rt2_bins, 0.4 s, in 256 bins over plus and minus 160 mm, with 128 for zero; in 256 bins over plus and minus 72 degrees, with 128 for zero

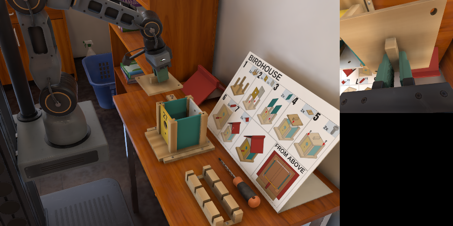R 416 -46 182, 20 2 -98, -5 100 1, 13. Base. Camera 82 -907 678, 32 75 -58, 92 -39 0

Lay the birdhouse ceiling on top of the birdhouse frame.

0 140 62 131 128 128 125 255 128 128 128
